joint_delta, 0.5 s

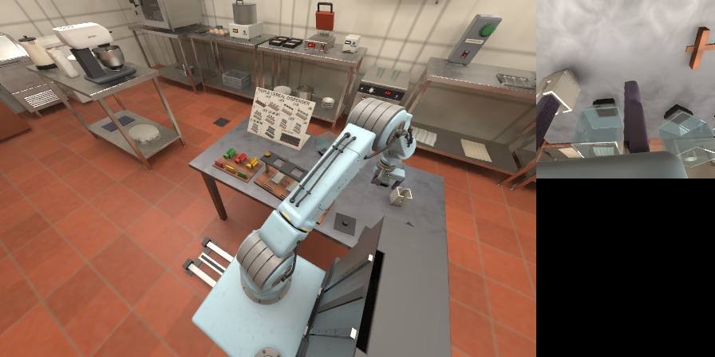R joints 107 49 -8 83 -8 57 -49, -159 -556 170, -1 0 -100, 99 12 -1, 72. Torso joints 534. Base. Camera -19 118 778, 34 -55 -76, -85 -52 0

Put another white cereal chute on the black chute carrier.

R583655514229450633359500 B500500500
